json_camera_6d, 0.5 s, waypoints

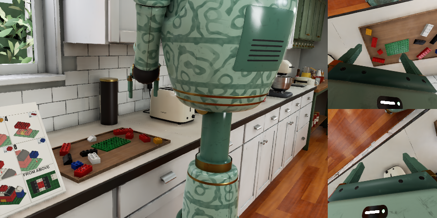R 281 -119 1517, -4 97 22, -87 8 -49, 110. L -90 -63 1274, -4 98 22, -87 8 -49, 110. Base. Camera 1374, 4 -97 -22
{"right": {"position": [0.281, -0.119, 1.517], "rotation": [0.494, 0.208, -0.844, -0.869, 0.078, -0.489], "gripper": 0.110}, "left": {"position": [-0.090, -0.063, 1.274], "rotation": [0.494, 0.207, -0.844, -0.869, 0.078, -0.489], "gripper": 0.110}, "base": [0.000, 0.000, 0.000]}

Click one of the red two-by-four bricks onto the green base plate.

{"right": {"position": [0.281, -0.119, 1.516], "rotation": [0.494, 0.209, -0.844, -0.869, 0.079, -0.489], "gripper": 0.110}, "left": {"position": [-0.090, -0.063, 1.274], "rotation": [0.494, 0.208, -0.844, -0.869, 0.079, -0.489], "gripper": 0.110}, "base": [0.044, -0.098, 0.008]}
